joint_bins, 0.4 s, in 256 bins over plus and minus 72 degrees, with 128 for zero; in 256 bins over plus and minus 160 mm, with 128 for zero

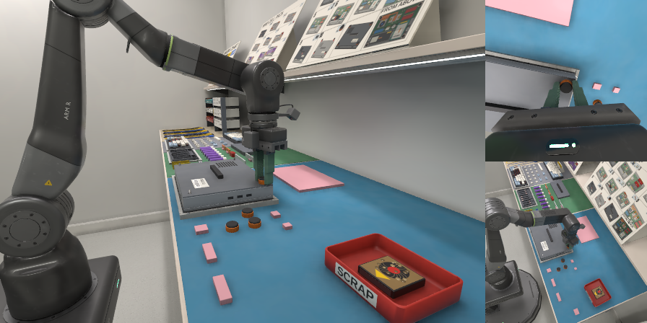R joints -6 26 82 0 72 168, 538 -12 62, 0 0 -100, 31 -95 0, 24. Torso joints 257. Base. Camera 322 -582 256, 27 93 -24, 96 -29 -3

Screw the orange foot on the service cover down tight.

128 128 128 128 128 90 91 128 128 128 128
